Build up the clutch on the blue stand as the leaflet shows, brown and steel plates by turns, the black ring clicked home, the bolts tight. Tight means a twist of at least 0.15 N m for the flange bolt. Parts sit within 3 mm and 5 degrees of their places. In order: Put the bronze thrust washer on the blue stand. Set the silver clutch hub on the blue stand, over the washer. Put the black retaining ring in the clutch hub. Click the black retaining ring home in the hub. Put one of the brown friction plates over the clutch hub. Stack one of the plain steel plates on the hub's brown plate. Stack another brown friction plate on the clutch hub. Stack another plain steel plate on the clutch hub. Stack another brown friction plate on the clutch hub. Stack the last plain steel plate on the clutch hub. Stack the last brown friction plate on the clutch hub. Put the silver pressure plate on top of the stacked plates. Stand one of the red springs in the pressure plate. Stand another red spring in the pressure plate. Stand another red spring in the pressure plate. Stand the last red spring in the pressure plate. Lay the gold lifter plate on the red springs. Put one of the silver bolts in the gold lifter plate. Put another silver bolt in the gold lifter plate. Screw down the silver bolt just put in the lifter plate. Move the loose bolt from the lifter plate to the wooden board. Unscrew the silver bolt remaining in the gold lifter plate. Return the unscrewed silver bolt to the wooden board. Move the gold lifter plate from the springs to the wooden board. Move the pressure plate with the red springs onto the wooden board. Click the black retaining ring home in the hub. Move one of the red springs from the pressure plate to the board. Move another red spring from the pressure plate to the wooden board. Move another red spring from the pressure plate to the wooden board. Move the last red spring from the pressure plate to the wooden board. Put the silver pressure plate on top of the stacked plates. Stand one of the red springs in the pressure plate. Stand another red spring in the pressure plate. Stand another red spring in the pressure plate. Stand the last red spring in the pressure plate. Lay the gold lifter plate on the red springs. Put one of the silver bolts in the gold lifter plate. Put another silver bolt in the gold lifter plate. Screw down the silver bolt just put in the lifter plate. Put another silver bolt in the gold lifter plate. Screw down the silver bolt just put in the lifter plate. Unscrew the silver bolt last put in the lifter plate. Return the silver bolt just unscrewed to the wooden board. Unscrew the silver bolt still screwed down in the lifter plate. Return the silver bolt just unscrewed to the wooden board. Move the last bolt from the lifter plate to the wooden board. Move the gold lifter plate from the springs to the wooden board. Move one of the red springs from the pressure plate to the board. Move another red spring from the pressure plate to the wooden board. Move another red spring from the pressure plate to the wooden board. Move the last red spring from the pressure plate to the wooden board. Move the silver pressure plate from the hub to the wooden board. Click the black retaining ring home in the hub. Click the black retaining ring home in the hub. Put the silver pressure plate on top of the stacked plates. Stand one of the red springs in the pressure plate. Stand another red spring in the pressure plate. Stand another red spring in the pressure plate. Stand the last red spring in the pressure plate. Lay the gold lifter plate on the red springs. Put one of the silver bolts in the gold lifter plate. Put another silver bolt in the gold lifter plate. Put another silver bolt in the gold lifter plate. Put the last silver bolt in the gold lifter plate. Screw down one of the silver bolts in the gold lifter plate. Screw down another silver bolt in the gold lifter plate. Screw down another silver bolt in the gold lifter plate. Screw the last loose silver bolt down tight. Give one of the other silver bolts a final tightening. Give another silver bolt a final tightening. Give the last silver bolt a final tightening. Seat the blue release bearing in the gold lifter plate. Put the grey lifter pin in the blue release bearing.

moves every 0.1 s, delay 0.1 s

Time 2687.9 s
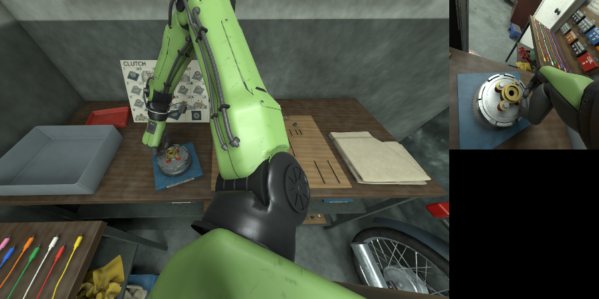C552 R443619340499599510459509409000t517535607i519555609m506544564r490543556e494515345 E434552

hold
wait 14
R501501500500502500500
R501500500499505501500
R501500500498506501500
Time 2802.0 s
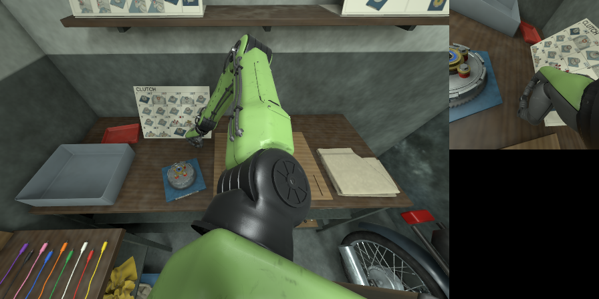C552 R464654373509600498410509544004t518533606i518558609m507545563r490542556e520542355 E434552

R472484458498486499500
R474483457498486499500
R478483456498485498500
R485488458498486496500
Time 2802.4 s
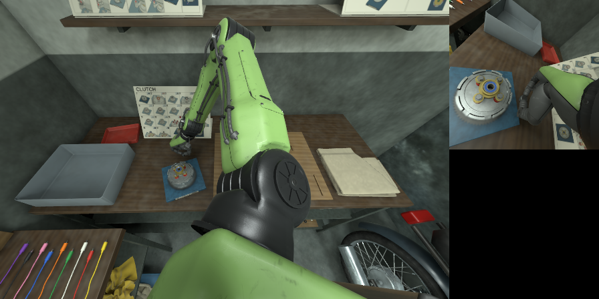C552 R452647354511599498403512523004t518533606i518558609m507545563r490542556e508534354 E434552

R492494462498488495500
R499501472498491495500
R503505483499494495500
R504505492500496496500
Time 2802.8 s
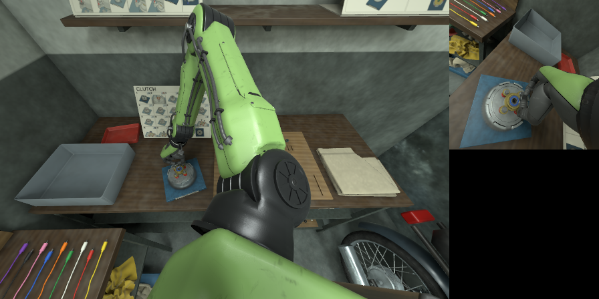C552 R450645340519598498402519506004t518533606i518558609m507545563r490542556e496528350 E434552

R503504495500498497500
hold
hold
hold
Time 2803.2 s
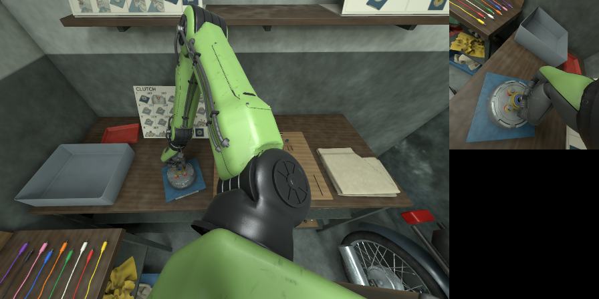C552 R451647338522597499403522504004t518533606i518558609m507545563r490542556e491528349 E434552

hold
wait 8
R500501500500501499500
R500502500500502499500
R500502500500502499500
